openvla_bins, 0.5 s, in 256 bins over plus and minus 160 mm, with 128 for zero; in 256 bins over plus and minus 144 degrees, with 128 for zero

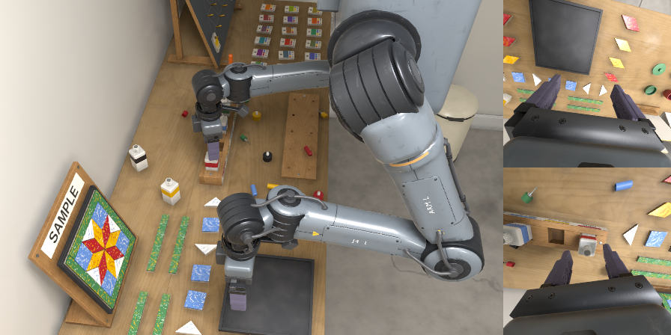R -110 -56 1414, -1 67 74, 23 72 -65, 58. L -19 226 1023, 0 67 74, -11 74 -67, 94. Base. Camera 1119, 0 -67 -74

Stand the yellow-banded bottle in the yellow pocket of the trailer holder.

97 129 88 128 97 93 156 128 128 128 128 128 128 255 128 128 128
